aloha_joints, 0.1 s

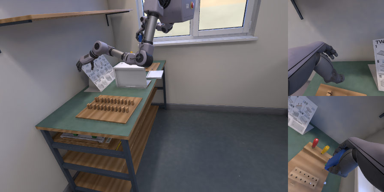R joints 38 28 70 38 -79 -25, 630 -465 1128, -3 -1 -100, 96 28 -3, 36, tips 15 18 124, 22 69 125, 5 69 126, -13 68 121, -31 63 109. L joints 0 24 105 -3 -55 60, 541 432 1095, 42 -13 -90, -71 -66 -24, 65, tips 15 -6 124, 24 -87 125, 5 -87 125, -14 -86 122, -36 -87 109. Torso joints 656. Base. Camera -449 1156 1417, 50 -72 -47, -85 -52 -11
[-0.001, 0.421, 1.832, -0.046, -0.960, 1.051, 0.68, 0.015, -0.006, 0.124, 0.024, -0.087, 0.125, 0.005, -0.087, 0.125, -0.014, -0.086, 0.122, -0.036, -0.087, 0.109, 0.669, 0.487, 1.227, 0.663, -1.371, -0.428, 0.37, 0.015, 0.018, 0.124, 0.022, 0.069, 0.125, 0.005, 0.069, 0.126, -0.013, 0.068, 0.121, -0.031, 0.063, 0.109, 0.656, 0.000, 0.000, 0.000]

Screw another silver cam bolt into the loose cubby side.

[0.001, 0.420, 1.831, -0.046, -0.960, 1.050, 0.68, 0.015, -0.007, 0.124, 0.024, -0.087, 0.125, 0.005, -0.087, 0.125, -0.014, -0.087, 0.122, -0.037, -0.087, 0.109, 0.600, 0.499, 1.240, 0.674, -1.346, -0.434, 0.22, 0.019, 0.059, 0.109, 0.020, 0.047, 0.118, 0.005, 0.056, 0.121, -0.013, 0.062, 0.120, -0.032, 0.062, 0.110, 0.656, 0.000, 0.000, 0.000]
